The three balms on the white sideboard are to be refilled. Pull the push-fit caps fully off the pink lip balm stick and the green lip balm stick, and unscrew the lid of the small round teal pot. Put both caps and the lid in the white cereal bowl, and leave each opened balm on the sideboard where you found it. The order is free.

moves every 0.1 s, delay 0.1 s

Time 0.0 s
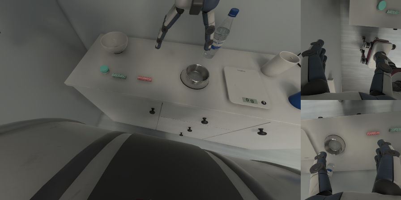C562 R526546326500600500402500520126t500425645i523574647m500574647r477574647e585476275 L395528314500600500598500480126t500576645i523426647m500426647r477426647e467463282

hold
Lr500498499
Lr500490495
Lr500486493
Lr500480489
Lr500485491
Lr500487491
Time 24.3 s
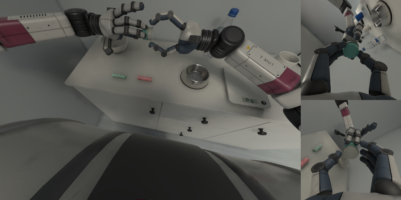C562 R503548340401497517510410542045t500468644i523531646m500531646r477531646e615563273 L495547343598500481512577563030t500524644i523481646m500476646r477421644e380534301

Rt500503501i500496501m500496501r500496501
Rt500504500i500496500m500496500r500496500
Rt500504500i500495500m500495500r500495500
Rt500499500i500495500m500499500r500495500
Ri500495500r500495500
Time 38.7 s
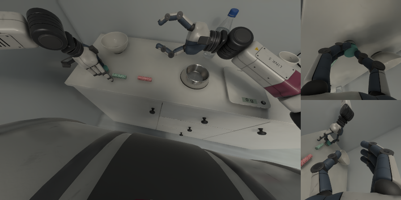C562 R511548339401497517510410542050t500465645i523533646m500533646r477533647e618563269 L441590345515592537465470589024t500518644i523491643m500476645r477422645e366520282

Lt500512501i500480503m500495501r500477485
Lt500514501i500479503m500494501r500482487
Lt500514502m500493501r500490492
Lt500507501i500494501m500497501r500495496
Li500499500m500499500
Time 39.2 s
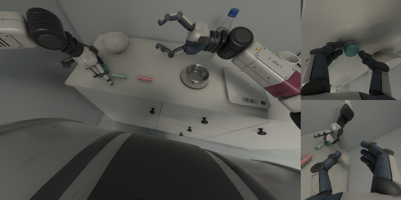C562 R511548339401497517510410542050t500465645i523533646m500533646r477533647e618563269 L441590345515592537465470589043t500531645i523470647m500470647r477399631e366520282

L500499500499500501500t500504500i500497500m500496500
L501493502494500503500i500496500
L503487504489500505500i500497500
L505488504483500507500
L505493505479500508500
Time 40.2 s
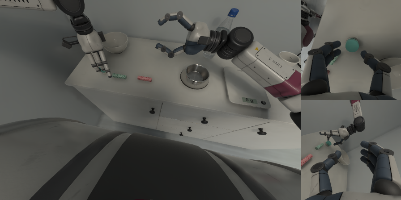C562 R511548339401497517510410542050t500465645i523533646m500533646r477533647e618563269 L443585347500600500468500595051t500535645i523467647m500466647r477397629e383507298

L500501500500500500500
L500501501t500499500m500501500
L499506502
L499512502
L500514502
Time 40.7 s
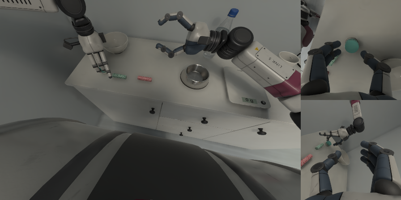C562 R511548339401497517510410542050t500465645i523533646m500533646r477533647e618563269 L443587347500600500468500595050t500535645i523467647m500467647r477397629e383507299

L500512501
L500507500
hold
hold
L500500500t500496500i500504500m500505500
Lt500495500i500505500
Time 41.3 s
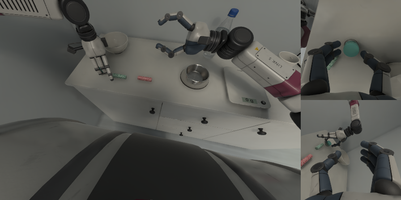C562 R511548339401497517510410542050t500465645i523533646m500533646r477533647e618563269 L443591348500600500468500595050t500534645i523467647m500467647r477397629e384509300

Lt500495500i500505500m500506500
Lt500495500i500505500m500506500
Lt500495500i500506500m500506500
Lt500494500i500506500m500506500
Lt500494500i500506500m500506500
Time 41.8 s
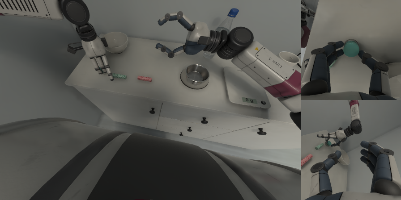C562 R511548339401497517510410542050t500465645i523533646m500533646r477533647e618563269 L443591348500600500468500595035t500528645i523474647m500476647r477397629e384509300

Lt500499500i500506500m500501500
Li500506499m500501499
Lt500490497i500506498m500509497r500501501
Lt500475490i500515494m500520493r500504503
Lt500468486i500521492m500524491r500506505
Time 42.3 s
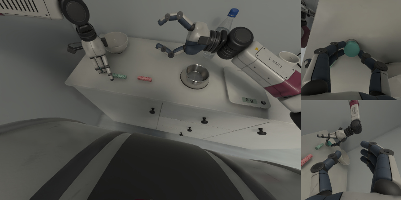C562 R511548339401497517510410542050t500465645i523533646m500533646r477533647e618563269 L443591348500600500468500595032t500527645i523479647m500477647r477397629e384509300

Li500521492r500506505
Li500521491m500524491r500506505
Li500522491r500506505
Lr500507505
Lr500506504
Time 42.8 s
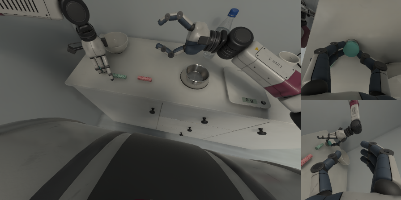C562 R511548339401497517510410542050t500465645i523533646m500533646r477533647e618563269 L443591348500600500468500595028t500524644i523479646m500478647r477406637e384509300

Lt500478492i500517494m500519494r500502502
Lt500492498i500506499m500507499r500498498
Lt500501500i500499500m500499500r500496497
Lt500502500i500498500m500498500r500497498
Lt500503499i500497499m500497499
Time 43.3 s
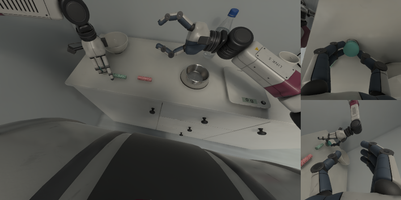C562 R511548339401497517510410542050t500465645i523533646m500533646r477533647e618563269 L443591348500600500468500595032t500526645i523477647m500476647r477411640e384509300

Lt500503500
Li500498500m500498500
Lt500501500
Li500497500r500495496
L499500500i500498500m500499500
L498500500t500497501i500505500m500505500r500491493
Lt500496501i500505500
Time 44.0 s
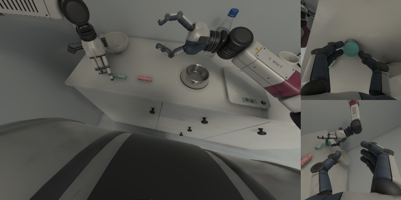C562 R511548339401497517510410542050t500465645i523533646m500533646r477533647e618563269 L443591348500600500468500595037t500528644i523473647m500473647r477404635e384509300

Lt500496500i500505500m500506500
Lt500501500i500505500m500500499
Lt500498499i500501500m500502499
Lt500483495i500511497m500513496r500502502
Lt500469487i500521492m500524492r500506505
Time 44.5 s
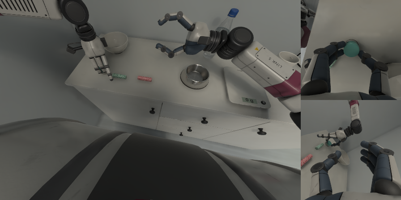C562 R511548339401497517510410542050t500465645i523533646m500533646r477533647e618563269 L442591348500600500468500595034t500528645i523478647m500476647r477398629e383509300

Lt500470487i500521491m500524491
Li500522491m500524491r500506505
Lr500506505
Lt500473488r500507505
Lr500507505
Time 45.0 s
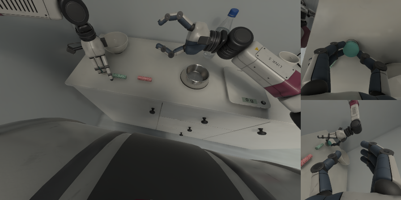C562 R511548339401497517510410542050t500465645i523533646m500533646r477533647e618563269 L442591348500600500468500595028t500523644i523479646m500477646r477404635e383509300

hold
L500498500r500505503e499502500
L501485500e499497498
L503472500500500499500e499493496
L510468499498499494500r500503501
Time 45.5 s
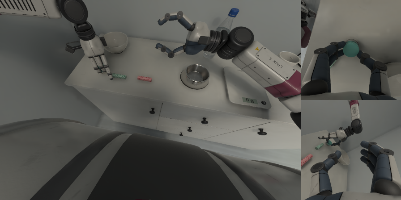C562 R510548339401497517510410542050t500465645i523533646m500533646r477533647e618563269 L442589347500600500468500595028t500524644i523479646m500477646r477413641e383508299

L516473498495498489500
L520479499492497483500t500471487i500524490m500525490r500503502
L521482500491496478500t500468484i500527488m500528488r500505502
L523482499491495475500t500465481i500530486m500531487r500504502
L526481498490495475500t500463480i500531485m500532486r500502501
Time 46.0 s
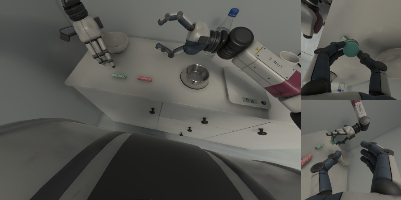C562 R510548339401497517510410542050t500465645i523533646m500533646r477533647e618563269 L451575347524597491466517592028t500523644i523479646m500477646r477418643e381508297

L528481498490496475500r500502501
L528481499491496475500
L527481498491495475500
L528482498490495475500
L528482498490496475500
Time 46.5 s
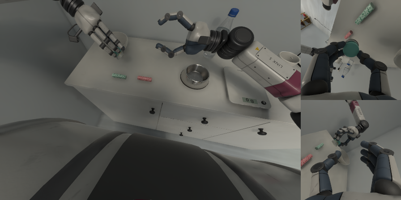C562 R510548339401497517510410542050t500465645i523533646m500533646r477533647e618563269 L467564345566573480473548584028t500523644i523479646m500478646r477422645e378515296

L528482498490496475500
L529482497490495475500
L529483497491495475500
R499500500502499500500 L528483497491495476500
R497501501504498501500 L527484497491496477500
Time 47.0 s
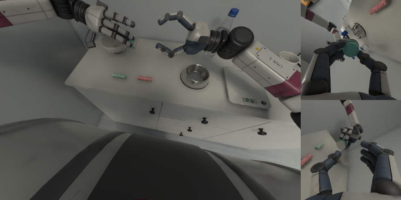C562 R510548339401497517510410542050t500465645i523533646m500533646r477533647e618563269 L482554344590536477491568573027t500523644i523479646m500478646r477422645e378524298

R497501501504498501500 L523487497492497481500
R497501501503498500500 L517491498494497486500
R498500500502498500500 L509495499497498492500t500466483i500530486m500530487r500501500
Lt500469486i500527488m500527489
Lt500474489i500523490m500523491r500501500
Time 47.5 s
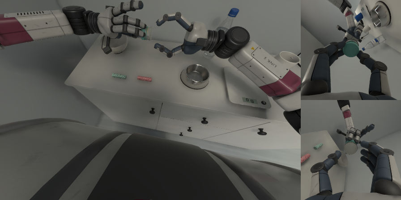C562 R509548339401495513509407537050t500465645i523533646m500533646r477533647e616565271 L494546344598501480512577563028t500523644i523479646m500478646r477422645e380533301

hold
Rr500499500 Lt500476491i500521492m500521493
Rt500504500i500498500m500498500r500498500 Lt500482494i500516494m500516495
Rt500501500i500500501m500500501r500499500 Lt500485495i500513495m500513496
Rt500504500i500498500m500498500r500498500 Lt500488497i500511496m500511497
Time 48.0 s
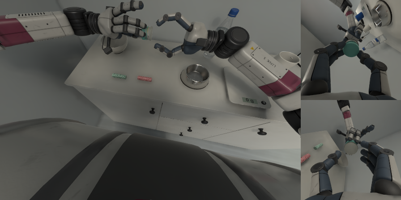C562 R509548339401495513509407537049t500466645i523532646m500533646r477533647e616565271 L494546344598500481512577563029t500524644i523479646m500478646r477423645e380533301

R499500500501500500500t500499500i500501500m500499500r500500499 Lt500486495i500513495m500513496r500498499
R493499500503500500500t500499500i500500499 Lt500475490i500520492m500520493r500496498
R486498500504500499500 Lt500471488i500523491m500523492r500497499
R484498501503500499500 Lt500472488r500499500
R486499502i500500501r500500501 Lr500501501
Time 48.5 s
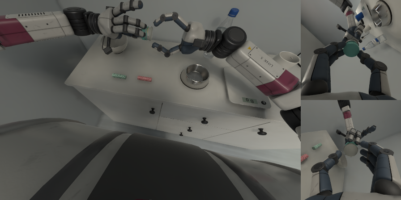C562 R506548339401495512509406533047t500467645i523532646m500532647r477532646e614565272 L494546344598500480512577563028t500524645i523480646m500478646r477421644e380533301

R491500501 Lr500502501
hold
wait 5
Rt500502500i500498500m500499500r500498500
Rt500507499i500496499m500496499r500496499
R500500501t500505500i500494500m500495500r500494500
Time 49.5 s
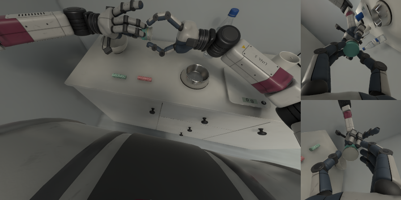C562 R502548340401495513508406532047t500467645i523532647m500532647r477532647e612565274 L494546344598500480512577563028t500524645i523480646m500478646r477422645e380533301

Rt500505500i500494500m500495500r500495500
Rt500504500i500495500m500496500r500495500
Rt500499500i500495500m500495500r500495500
Rt500499500i500495500m500495500r500495500
Ri500495500m500495500r500495500
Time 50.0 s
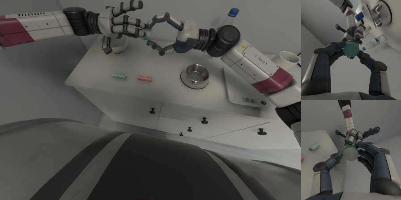C562 R502548340401496513508406532036t500472645i523524647m500525646r477524647e612565275 L494546344598500481512577563028t500524645i523480646m500478646r477422645e380533301

Ri500495500m500501500r500495500
Ri500495500r500495500
Ri500495500r500495500
Ri500495500r500495500
Ri500495500r500495500
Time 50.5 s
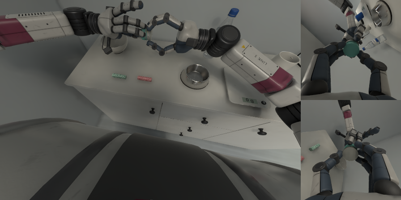C562 R502548340401496513508406532037t500470645i523517647m500525647r477517647e612565275 L494546344598500480512577563028t500524645i523480646m500478647r477422645e380533301

Ri500494500r500495500
Ri500494500r500495500
Ri500494500r500495500
Ri500494500r500494500
Rr500494499
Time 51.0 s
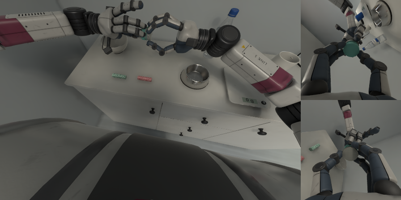C562 R502547340401495513508406532037t500470645i523509647m500525647r477511647e612565275 L494546344598500480512577563028t500524645i523480646m500478647r477422645e380533301

Rt500502500i500498499m500498500r500497499
Rt500518495i500491496m500491498r500491496
Rt500532487i500484492m500483495r500483492
Rt500539480i500480488m500480492r500479488
Rt500532484i500486492m500481493r500480489 Lt500471487i500524490m500524491
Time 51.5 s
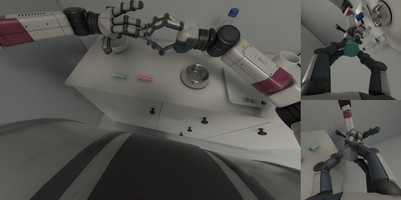C562 R502547340401495513508406532031t500474644i523503645m500523646r477509647e612565275 L494546343598500480512577563028t500524645i523480646m500478647r477422645e380533301

Rt500532483m500476491r500478488 Lt500467484i500527488m500527489
Rt500530485m500474491 Lt500464481i500530485m500530487
Rm500474490 Lt500463479i500532484m500531486
Lt500463480
L499501500496500501500t500464480
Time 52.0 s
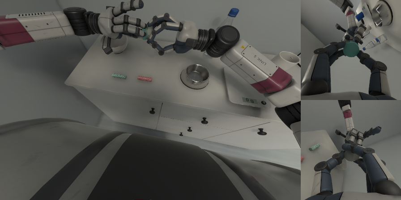C562 R502548340401495513508406532029t500478642i523489637m500526647r477509647e612565275 L494546343598500481513577563027t500523644i523479646m500478646r477422645e380533301

L499502501489500502500
L499502501484500504500
L499502501482500504500
L499502501481500504500
Rt500529486m500472490 L499503501481500505500
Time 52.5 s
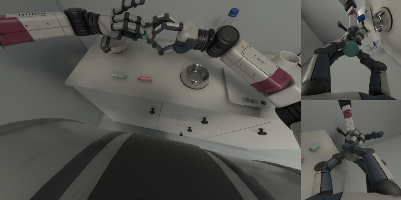C562 R502548340401495513509406533030t500479642i523489637m500526647r477507646e612565275 L494546344598499481510588546027t500523644i523479646m500478646r477422645e380532301

Rt500530485i500498500m500468488r500482491 L499503501480500505500
Rm500466487r500493497 L499504501480500505500
Rm500464486r500498501 L499504502484500504500
hold
Rt500528486i500501502m500465487
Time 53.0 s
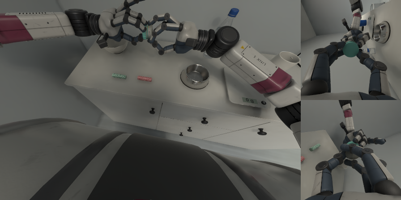C562 R502548340401495513509406534029t500482642i523485636m500529647r477487637e612565274 L494546343598499480504598517028t500522644i523479646m500477646r477422645e381530302

Rm500464486r500499500
hold
R500497497499499500500t500523490i500503503m500470491r500501501
R500497497491499501500t500517493i500506504m500473492r500504502
R500497498489499502500t500511496i500508505m500477493r500507504
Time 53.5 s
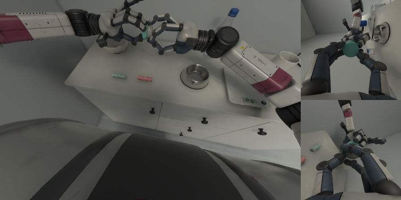C562 R502548340401495514510408539029t500483643i523485637m500530648r477487638e612565274 L494546343598499480504599516028t500522644i523479646m500477646r477422645e381530302

R501497498494499501500t500505498i500510506m500480495r500509505
R502497499t500501500i500512507m500483496r500509505
R504497498t500501500i500513507m500485497r500507504
R505498498t500502500i500506504m500493499r500501501
R507498498t500503499i500499499m500501500r500495497
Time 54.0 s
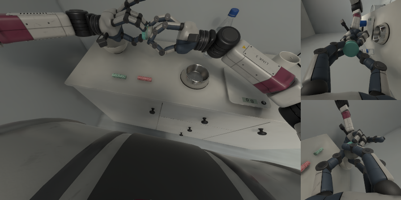C562 R503548340401495513510412546032t500477645i523489640m500527648r477498644e613564274 L495547344598499480504599514027t500522644i523479646m500478646r477422645e381530302

R509498499t500502499i500499499m500503500r500497497
R511499499t500500498i500500498m500504499r500500498
R510500499t500498499i500503500m500505500r500503500 Lt500465482i500533483
R508501499t500490500i500520504m500509499r500520503
R506500499t500484501i500534507m500513500r500532505
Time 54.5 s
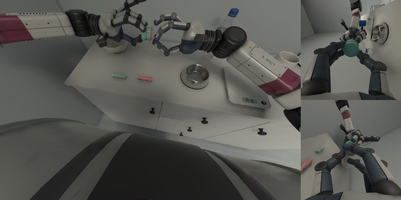C562 R507548339401495513510412546038t500476644i523491639m500532648r477497642e616564272 L494547344598500480503599514027t500522644i523479646m500478646r477422645e381530302

Rt500488501m500508499r500529504
Rt500494500i500526504m500502499r500522502
Rt500499500i500517502m500496500
Rm500494500
R500500500505500499500m500493500r500503500 L500500500495500501500
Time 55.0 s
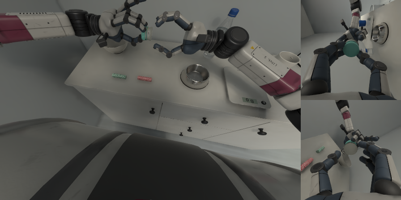C562 R508548339401495513510412546057t500465645i523529646m500539647r477531646e616564271 L494547344598500480503599514027t500522644i523479646m500478646r477422645e381530302

R500501499515500497500 L500501500487500503500
R499501498525501495500 L500502500479500504500
R499501498534502493500 L500503499472500506500
R499500498539502492500 L499503499467500507500
R498501497540502491500 L500502499466500507500
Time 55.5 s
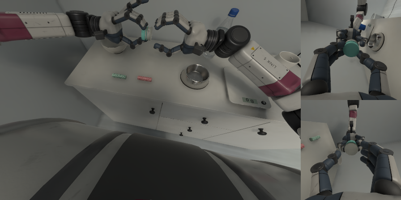C562 R508548339401498513504401513051t500465645i523532647m500533647r477533646e616566271 L494548344598500481497599485027t500522644i523479646m500478646r477422645e381528302

R498501497540502491500e496511497 L500502499467500506500
R499501498540502492500 L499502498467500507500
R499501498536501492500 L499502498470500506500
R499500499530501493500 L500501498475500505500
R499501499520501496500 L500501499483500503500
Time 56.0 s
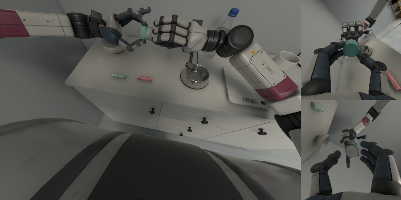C562 R508549337401502517489418443051t500465645i523532647m500533647r477533646e614571269 L494549343598500481486571431027t500522644i523479646m500478646r477422645e382524302

R500501499509501499500
R500500500 L500500500499500501500
hold
L500500500500500500500
R497500501
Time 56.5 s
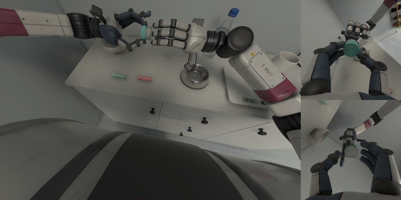C562 R507549337402502518485431429051t500465645i523532647m500533647r477533646e613572269 L494549343598500481484559421027t500522644i523479646m500478646r477422645e382523302

R491500502500499500500
R488500502
R488500502
R491500502
R494500501
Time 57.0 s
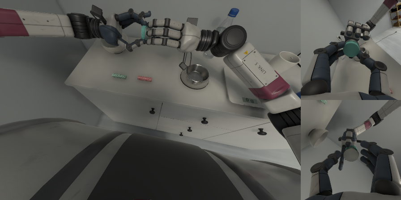C562 R503549338402502517486431429051t500465645i523532647m500533647r477533646e611572271 L494550343598500481484559421027t500522644i523479646m500478646r477422645e382523302

hold
hold
R500500500t500504500i500496500m500496500r500496500
Rt500505500i500495500m500495500r500495500
Rt500505500i500495500m500495500
Rt500505500i500495500m500495500r500495500 Li500534482
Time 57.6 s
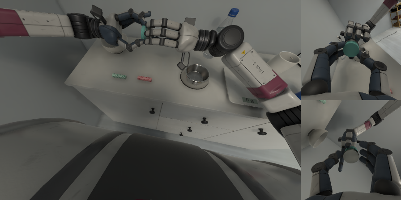C562 R501549338402502517486431429044t500468645i523529647m500530647r477529646e610572272 L494550343598500481484559421027t500522644i523479646m500478646r477422645e382523302

Rt500505500i500495500m500495500r500496500
Rt500505500i500495500m500495500r500496500
Rt500505500i500495500m500495500r500496500
Rt500505500i500495500m500495500r500496500
Rt500501500i500495500m500498500r500496500
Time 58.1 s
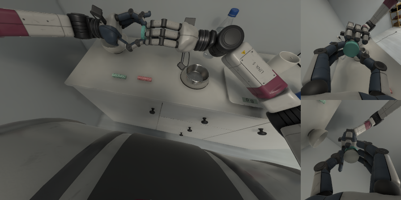C562 R501549338402502517486431429032t500474645i523522647m500524647r477523646e610572272 L494550343598500481484559421027t500522644i523479646m500478646r477422645e382523302

Rt500499500i500495500m500500499r500496500 Lt500467484i500532483m500529488r500501500
Ri500495500r500496500 Lt500473488i500528486m500525490r500502501
Ri500495500r500501500 Lt500476490i500526488m500522492
Ri500495500 Lt500475490i500525488
Ri500495500 Lr500499500
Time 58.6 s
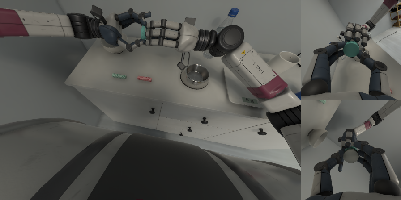C562 R501549338402502517486431429033t500473645i523516647m500524646r477521647e610572272 L494550343598500481484559421027t500523644i523479646m500478646r477423646e382523302

Ri500495500m500501501
Ri500495500
Ri500495500
Ri500495500
Rt500508498i500497498m500495498r500496499
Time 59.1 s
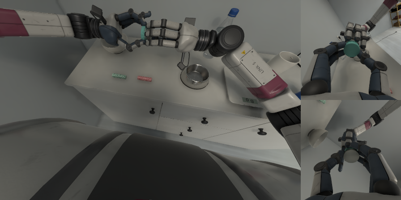C562 R501549338402502517486431429034t500473645i523508647m500525647r477522647e610572272 L494550343598500481484559421027t500524645i523480645m500479646r477422646e382523302

Rt500524491i500490495m500486496r500488496
Rt500501500i500498500m500499500r500495500
Rt500510497i500497499m500493498r500494498 L500500500
Rt500523490i500492496m500484495r500486495 Lt500473489i500523490m500520493r500500499
Rt500532484i500487493m500480493r500482493
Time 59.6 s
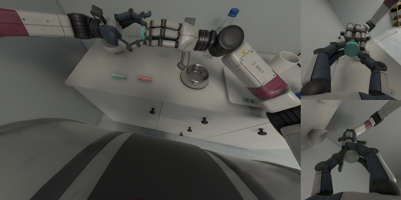C562 R501549338402502517486431429029t500477644i523502645m500524647r477521646e610572272 L494550343598500481484559421027t500524645i523480645m500479646r477422646e382523302

Rt500532483i500488494m500479493r500482493 Lt500471487i500525489m500522492
Rt500533481i500492495m500476491r500479491 Lt500467485i500528487m500525490
Rt500532483i500496498 Lt500464482i500530485m500528488
Rt500531483r500478491 Lt500463480i500531484m500529487
Rr500477491
hold
R501500501 L499501500498500501500
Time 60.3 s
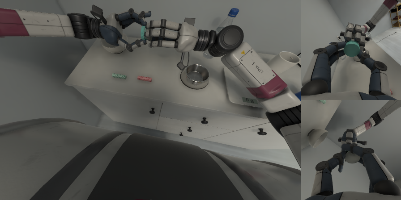C562 R501549338402502517486431429026t500481643i523488637m500525647r477521646e610572272 L494549343598500481484559421026t500524645i523480645m500480646r477422645e383523302

L499501500495500501500
R501500501 L499501500491500502500
R501501501 L499501499487500503500
L499501498483500504500
R501500501t500529484m500473490 L499500498482500504500
